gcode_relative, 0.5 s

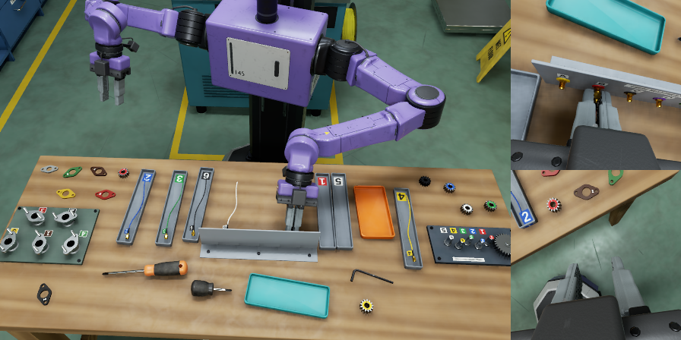R 419 -330 153, 37 0 -93, 0 -100 0, 38. L 591 255 40, 64 11 -76, 30 -95 11, 7. Base. Camera 1128 356 950, -59 -22 -78, -34 94 0

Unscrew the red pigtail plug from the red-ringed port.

T2 G91 G1 X0.6 Y-0.9 Z-1.8 A-40.9 B-11.8 C4.5 S0.0
M100 (base) -0.1 0.0 0.0
